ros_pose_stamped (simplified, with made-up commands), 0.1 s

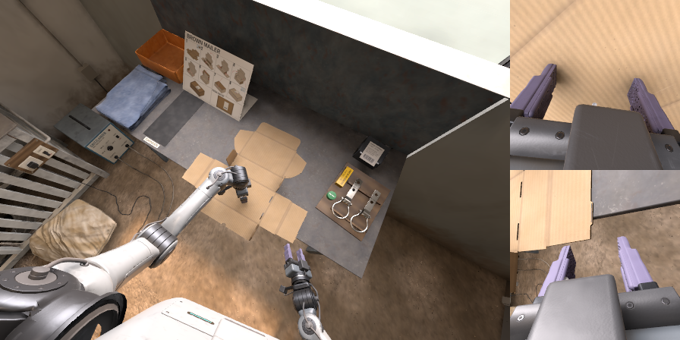R 252 -144 811, 72 27 -64, -1 -92 -40, 56. L 423 162 815, 0 0 -100, -83 -56 0, 93. Base. Camera 213 19 1730, 34 12 -93, 34 -94 0
right_pose: {position: {x: 0.2519, y: -0.1437, z: 0.8112}, orientation: {x: -0.902, y: 0.084, z: -0.380, w: 0.188}}
right_gripper: {position: 0.0558}
left_pose: {position: {x: 0.4226, y: 0.1625, z: 0.8148}, orientation: {x: -0.884, y: 0.467, z: 0.001, w: 0.001}}
left_gripper: {position: 0.0928}
base: {forward: 0.0000, left: 0.0000, turn_left: 0.000}

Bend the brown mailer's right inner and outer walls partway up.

right_pose: {position: {x: 0.2606, y: -0.1470, z: 0.7762}, orientation: {x: -0.902, y: 0.084, z: -0.379, w: 0.188}}
left_pose: {position: {x: 0.4224, y: 0.1624, z: 0.8070}, orientation: {x: -0.884, y: 0.467, z: 0.001, w: 0.001}}
left_gripper: {position: 0.0922}
base: {forward: -0.0001, left: 0.0001, turn_left: 0.000}
